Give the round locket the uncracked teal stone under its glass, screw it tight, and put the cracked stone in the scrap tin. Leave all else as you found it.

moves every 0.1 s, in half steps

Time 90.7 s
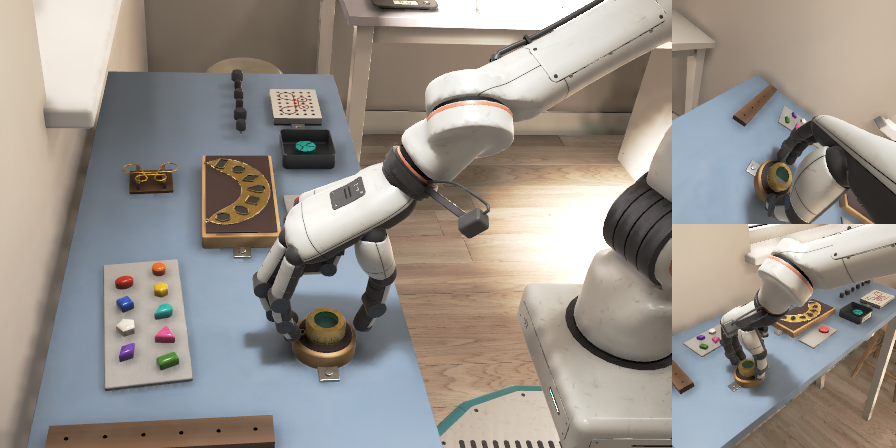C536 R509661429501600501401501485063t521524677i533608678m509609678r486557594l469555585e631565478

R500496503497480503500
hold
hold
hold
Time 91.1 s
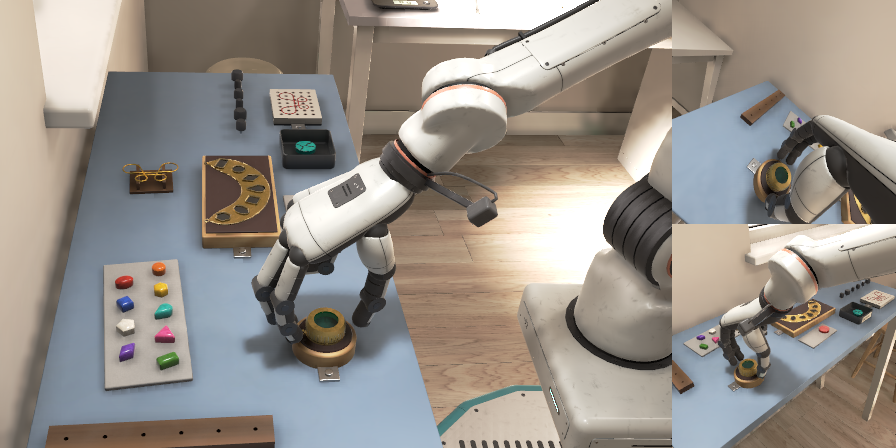C536 R509661429500600500403500476063t521524677i533608678m509609678r486557594l469555585e632565478

R500498500498502499500t501505500i500495500m500495500
Rt501510500i500489500m500489500
R499500502500502500500t500512500i500487500m500487500
Rt500511500i500487500m500487500
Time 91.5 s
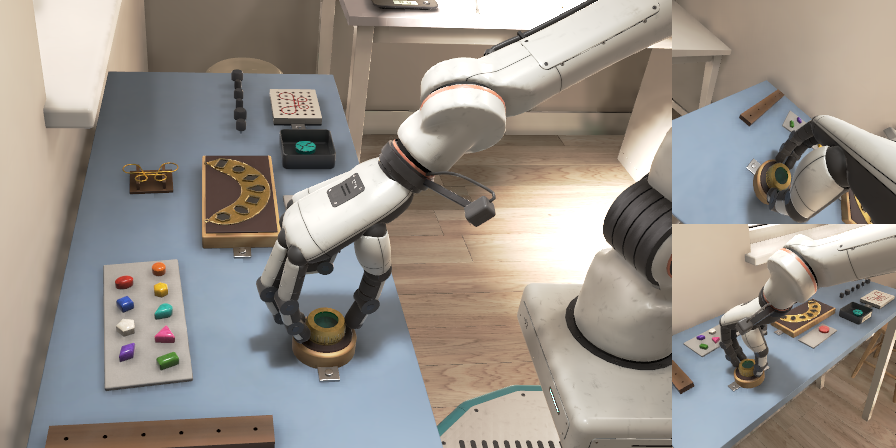C536 R509661429500600500403500477042t521533677i533596678m509597679r486557594l469555585e632565478

R502500501500502500500t500501500i500494500m500494500
R502500501500502500500t501506498i500496498m500496498r500500499
R502500501500502500500t502522494i498489496m499490495r500501496l501501497
R502500501500506500500t503537488i497482494m499483492r500500496l501501496
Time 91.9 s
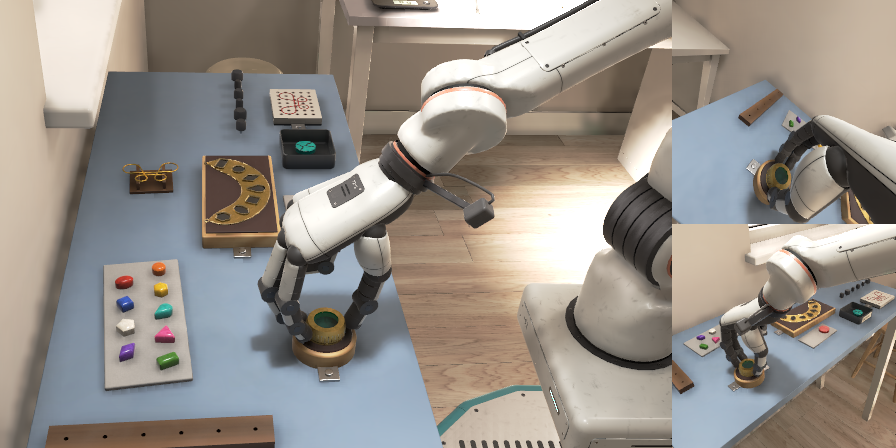C536 R509661429500600500402500479039t521535676i534594678m509595678r486558591l470556583e632565478

R502498501500520500500t504540487i497480494m499481492r500500496
R502498501500534500500t504540487i497479494m500481492r500500496l501501496
R502498501500544500500r500500496
R500498500500552500500r500501496l501501497
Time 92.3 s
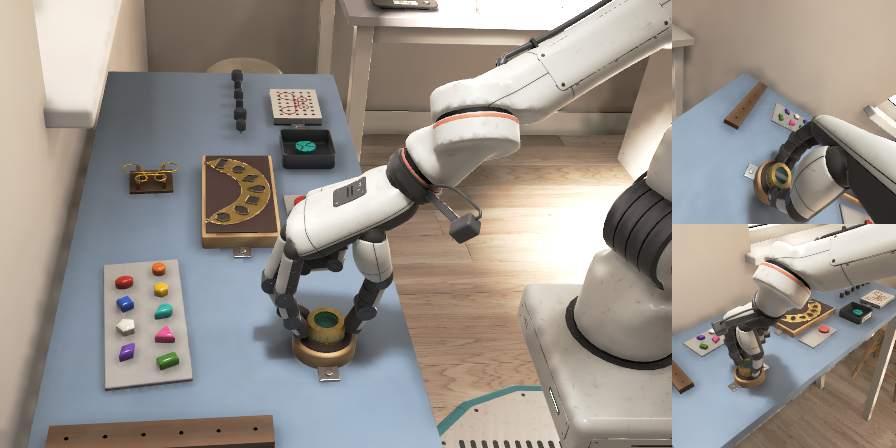C536 R509661429500600499400500507038t521536676i534594678m509595678r486557587l470557578e630565478

R500498500503560500500r500501496l500501497
R500498500503566500500
R500498500503580500500r500501496l500501497
R500496500502594501500
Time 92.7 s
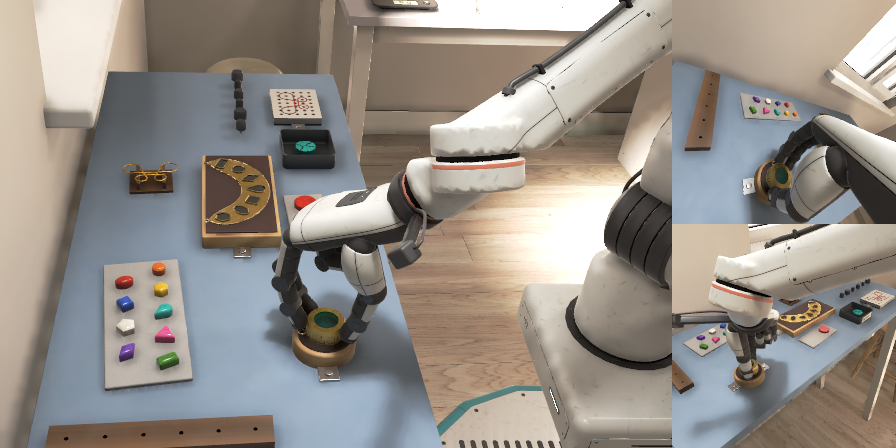C536 R509661429500600499419500558038t521535676i534594678m509595678r486559582l470558574e621565473

R499496502501600498500r499501497l500501497
R499496502501602498500
R500496500501602498500t505540487r499502498
R500496500501604498500
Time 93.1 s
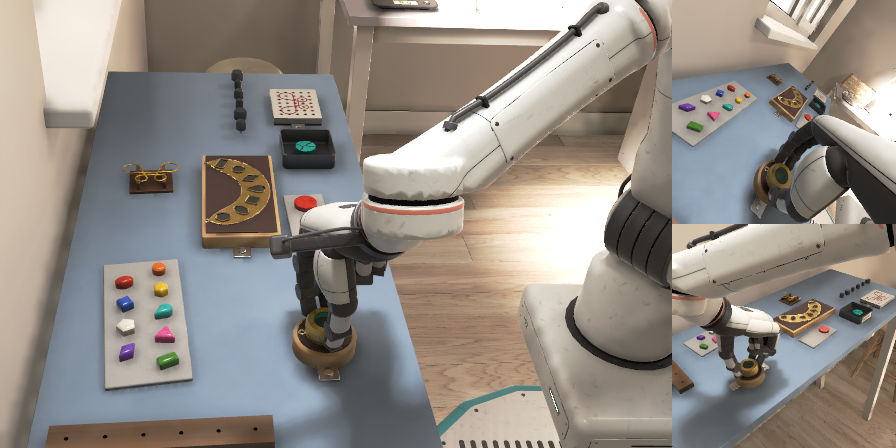C536 R509661429499600499483500598038t520535676i534594678m509595678r485560580l469559572e603568459

R499496502501602498500
R499498502500602497500
R499498502500602497500
R499498502498604499500
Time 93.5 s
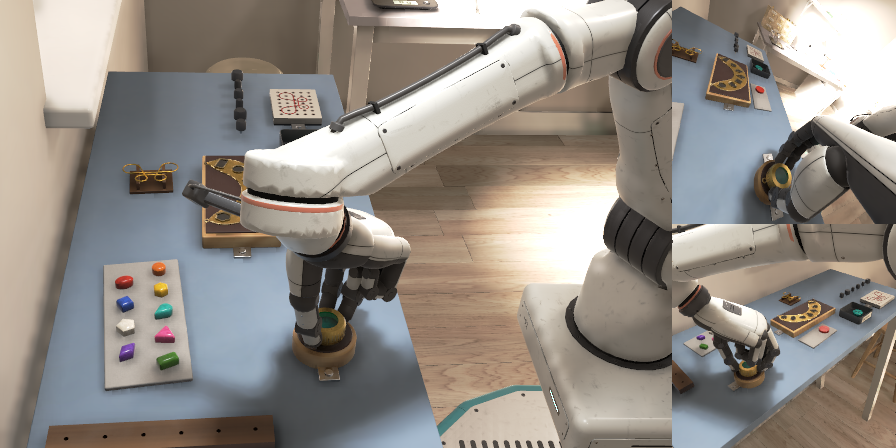C536 R509661429499600501557500582038t520536676i534594678m509595678r485560579l469559572e584576450

R499498502498604499500
R499498502498604499500t507539487m499479492r500501500
R499498502497596500500
R502498501497592500500
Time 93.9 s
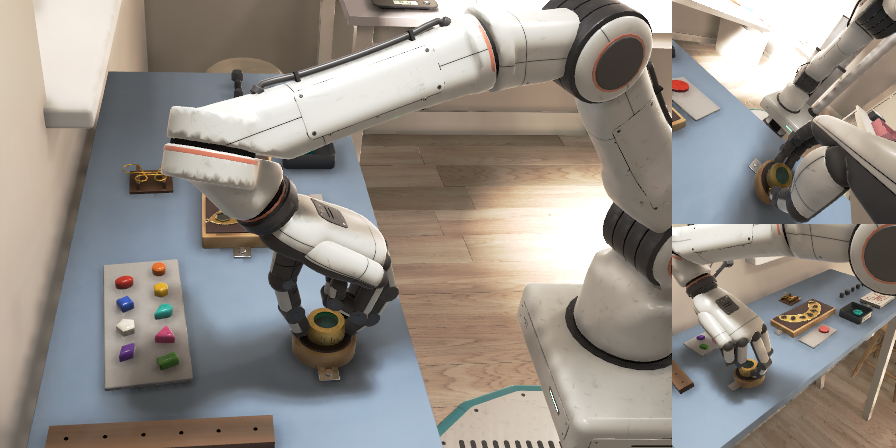C536 R509661429499600502598500521037t517537676i534594678m510596678r486561580l469559572e573582453

R502498501496590499500
R501498498494590500500t514538487
R500496497496574502500t520538488m497476491
R500496500497542503500t524537488i496480493m498478491
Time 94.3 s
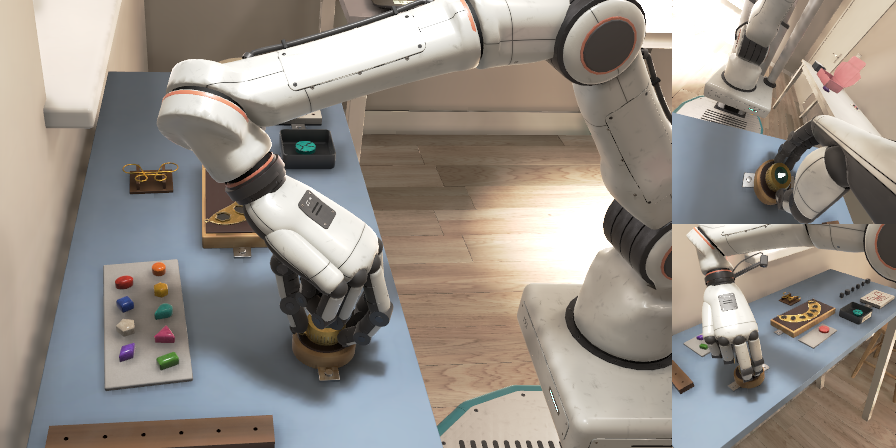C536 R509661429501600502594499466034t508539674i535594678m509594678r486561580l469559572e573580460

R499496504t526537488i496479493
R499496507496506502500t527538487i495478492m499483492
hold
R499496510t526538487i495477492m499485494
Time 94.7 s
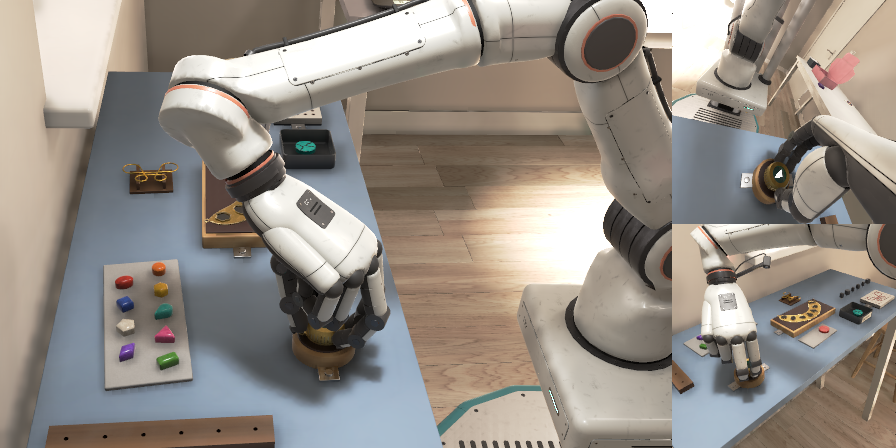C536 R509661428501600500593499464033t510539675i535595678m508591676r486561580l469559572e574580461

Rt516523495i497485496m500491497
R501496511500502503500t503504500i500497500m501499500
R501496511t500499500i501500500m501501500
Rt501499500i500501500m500501500
R499498510500504500500t502498500i500502500m500501500
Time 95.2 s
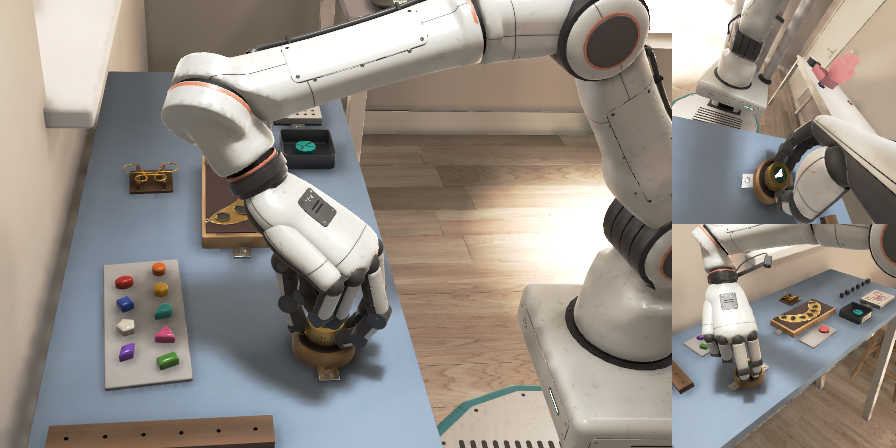C536 R509661428500600500593500463038t508536675i536596679m508594678r486561580l469559572e574579461

R499498507500502500500t502498500i500502500m500501500
R500488506t505493500i499507499m501506499r500498503l501498503
R502464504t508488501i499511499m501514499r500496505l500498505
R506442505499496502500t508485501i499514499m501521499r500498508l501496506
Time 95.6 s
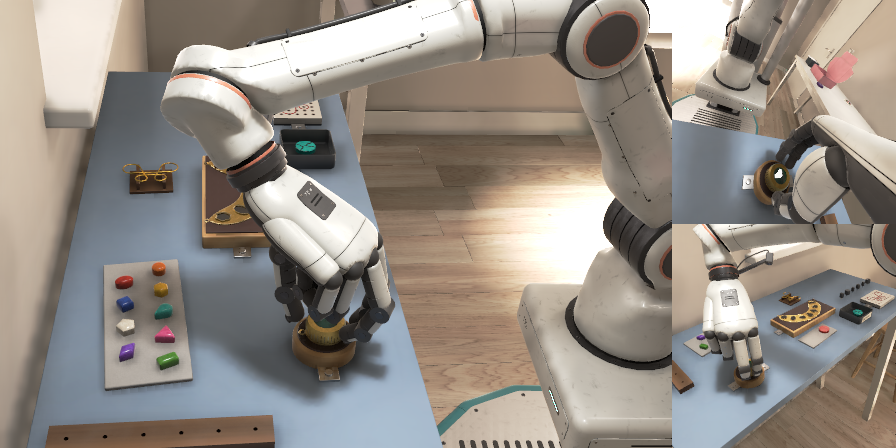C536 R509658429501600500593500462052t514529675i535604678m509602677r486559583l469557575e575579462

R518432507499486502500t506484501i499515500m500519500r500499505l501498507
R531434513500478500500t503488501i499512500m500511501r500500503l501500505
R544444516501474498500t502493500r500500503l500501504
R550456518501474498500t501498500r500500503l501500503
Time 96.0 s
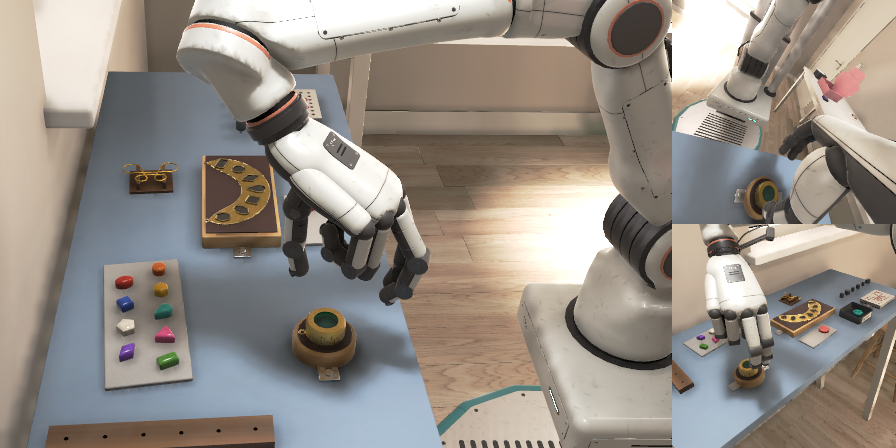C536 R515644432499600499597500476086t520513677i533620678m509621678r486558589l469556582e581575463

R550464518501476498500r500500503
R541472516501484498500t501500500r500500503l501500502
R524486509503492497500r500500503
hold
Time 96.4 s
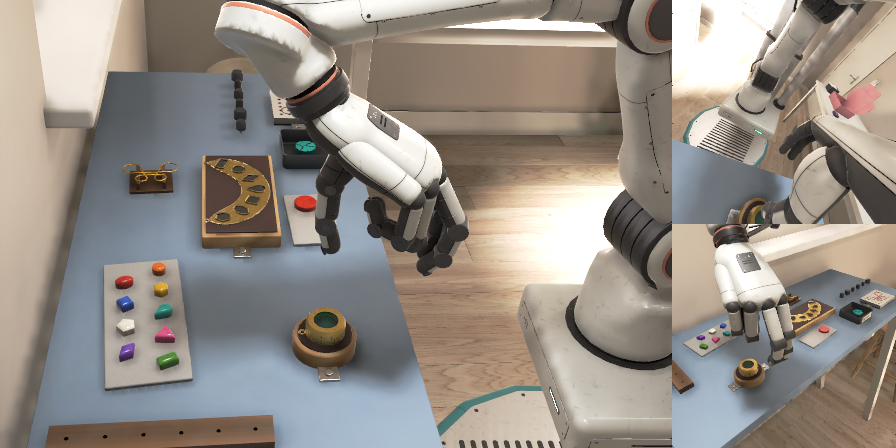C536 R523638435499600500599501488087t521513676i533620678m509621678r486558593l470556585e588572464

hold
hold
hold
hold
hold
